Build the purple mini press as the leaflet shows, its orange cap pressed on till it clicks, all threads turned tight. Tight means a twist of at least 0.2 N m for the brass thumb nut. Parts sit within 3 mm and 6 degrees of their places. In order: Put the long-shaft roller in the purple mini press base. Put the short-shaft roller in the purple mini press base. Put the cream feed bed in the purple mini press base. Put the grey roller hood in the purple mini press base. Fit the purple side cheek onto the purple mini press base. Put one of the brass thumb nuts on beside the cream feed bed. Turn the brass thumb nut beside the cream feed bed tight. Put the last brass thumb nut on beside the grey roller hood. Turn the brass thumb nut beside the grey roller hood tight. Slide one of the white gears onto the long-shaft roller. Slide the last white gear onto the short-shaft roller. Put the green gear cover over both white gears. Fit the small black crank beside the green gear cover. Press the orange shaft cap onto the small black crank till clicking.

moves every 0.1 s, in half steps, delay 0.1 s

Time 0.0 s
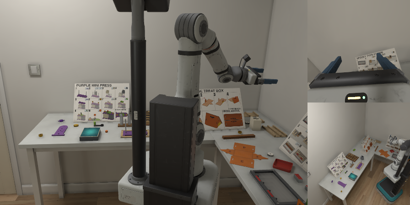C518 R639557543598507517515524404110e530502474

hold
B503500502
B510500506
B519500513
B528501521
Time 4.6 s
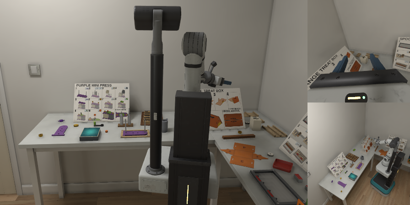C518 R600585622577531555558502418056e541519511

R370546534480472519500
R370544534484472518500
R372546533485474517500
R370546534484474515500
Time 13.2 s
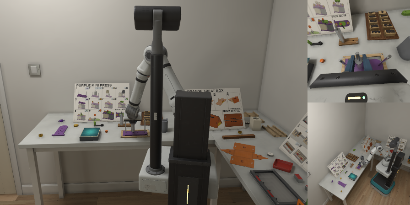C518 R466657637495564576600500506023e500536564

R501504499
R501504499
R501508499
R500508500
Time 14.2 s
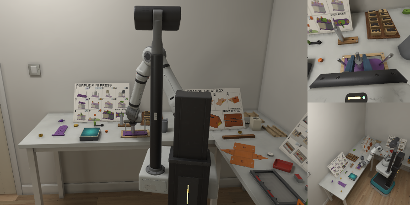C518 R466659637495564576600500506023e499537565

hold
R501498499500500500514
R499500499
hold
R500500500
hold
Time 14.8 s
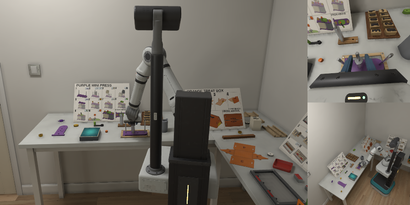C518 R465659637495564576600500506037e499537565

hold
hold
R500484500
R500466500
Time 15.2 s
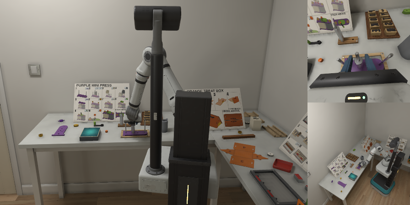C518 R466659637495565576600500506037e500537564

R504446502500498500500
R502436511500498500519
R486442541
R463458571
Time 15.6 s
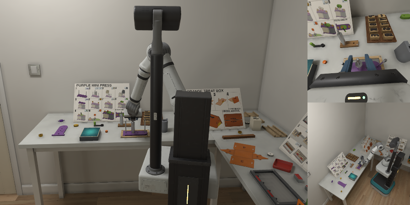C518 R466647639494564576600500507037e506531560

R438474583
R424480574
R422494563
R428510557501498499500
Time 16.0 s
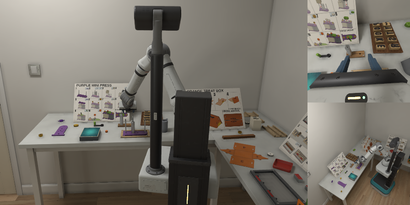C518 R453642655495565576600500507056e500537566

R446524548
R468530536501500501500
R487528521
R495520510
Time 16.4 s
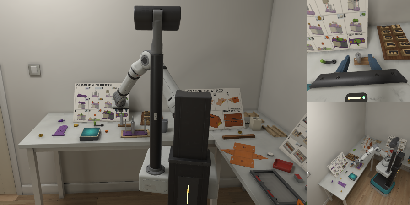C518 R443647664495564576600500507056e494545573

R499510501500500500500
R500502500
hold
hold
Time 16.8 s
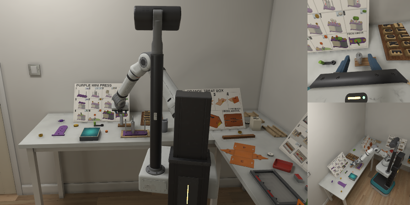C518 R443649665495564576600500507056e493546573

hold
R500504508
R499512517
R499526525
R498536530
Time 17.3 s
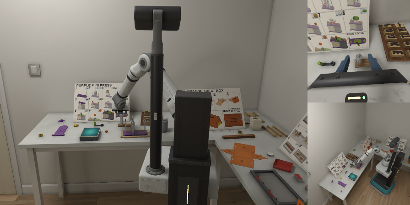C518 R443652668495564576600500507056e492548576

R498536527
R499530520
R501520510
R500512506
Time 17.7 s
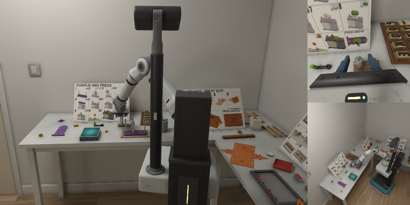C518 R443658672495564576600500507056e490553580

hold
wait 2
R500500500500500500460
R500500500500500500460
R500500500500500500460
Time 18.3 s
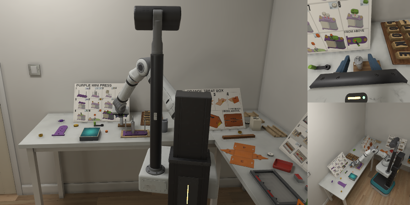C518 R443659672495564576600500507056e490554581

hold
R500498500500500500460
R500500500500500500462
hold
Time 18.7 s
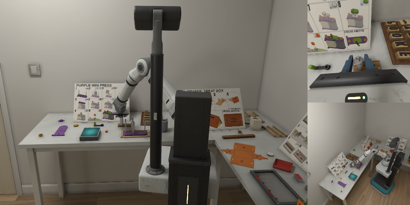C518 R443659672495564576600500507025e490554581

hold
hold
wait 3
R501482499
R501462499500498500500
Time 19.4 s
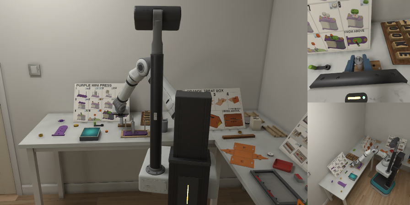C518 R443658672495564576600500507023e490553580

R506436495497488500500
R514422489494476500500
R527414480490460498500
R535416470489446497500
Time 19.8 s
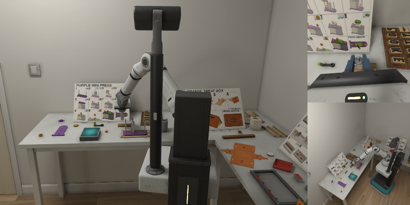C518 R446644670483568572597500523023e500542575

R541422464493440498500
R542432463497440500500
R535448464501448501500
R529460470506458503500
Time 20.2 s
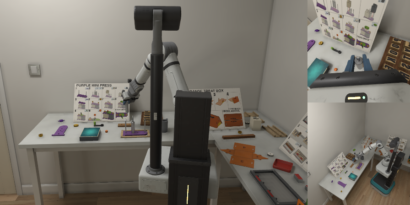C518 R454630663457570557580500560023e517531567

R523468472507464504500
R528468468507458504500
R535466459507448507500
R543478449505442509500
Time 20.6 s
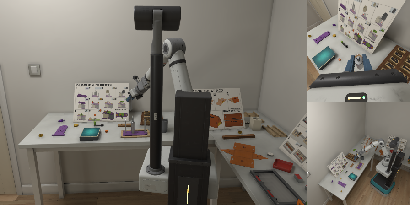C518 R459624656439566544558499581023e526527563

R547496442504438507500
R546532438501438504500
R546568438500442500500
R541594442499450499500
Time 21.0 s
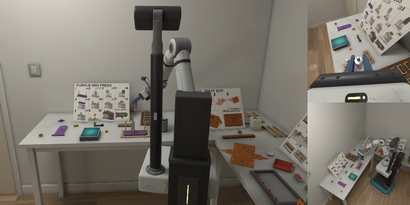C518 R469629643424563515519499598023e531528568

R534602451500460497500
R525594463500470497500
R518578475500480497500
R512556483500488497500
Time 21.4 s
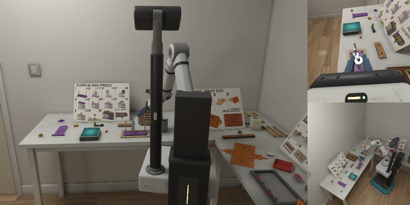C518 R474648635423564498496499600023e531536582

R506536492500494497500
R502518496
R501506499
hold
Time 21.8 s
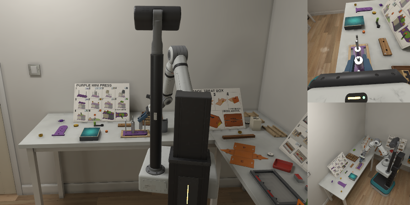C518 R475653634424565496493499600023e530538585

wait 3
R499498499
R493500498
R490500498
R490502498
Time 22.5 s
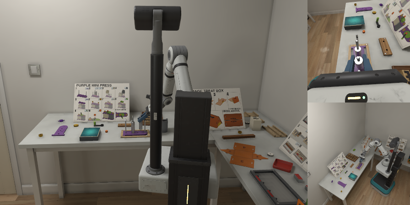C518 R474654634424565496494499600023e530538585

R490502498
R490502498
R492502500
R493502498499500499500
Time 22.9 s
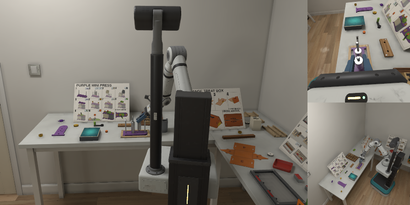C518 R472654634424565496494499600023e528539585

R493504498
R493506498
R494506500
R496506498
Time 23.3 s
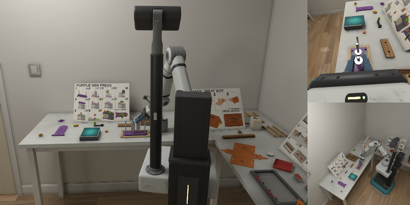C518 R471656634425565495494500600023e527540586

R499508499
R500508500
R500506500
R500504500
